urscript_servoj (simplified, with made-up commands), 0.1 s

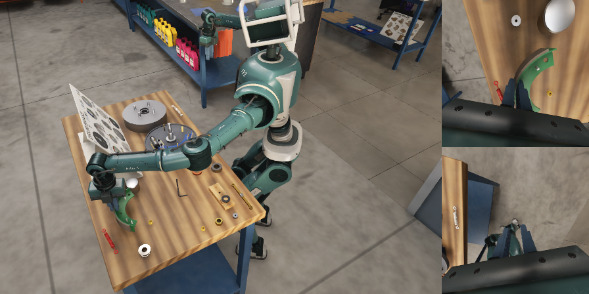R joints 97 75 -79 112 -81 106 -122, 385 -358 204, -1 1 -100, -33 -95 -1, 22. L joints 92 69 -100 56 95 -84 -80, 463 602 71, 0 0 -100, -92 -40 0, 6. Torso joints 385. Base. Camera -56 1154 947, 18 -72 -67, -97 -24 1
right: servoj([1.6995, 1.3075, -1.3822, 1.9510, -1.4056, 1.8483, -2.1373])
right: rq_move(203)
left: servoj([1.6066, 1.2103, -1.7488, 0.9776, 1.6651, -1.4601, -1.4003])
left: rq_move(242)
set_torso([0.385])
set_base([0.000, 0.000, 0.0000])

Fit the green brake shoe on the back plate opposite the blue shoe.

left: servoj([1.6881, 1.2514, -1.7119, 1.1606, 1.6191, -1.5602, -1.3856])
left: rq_move(255)
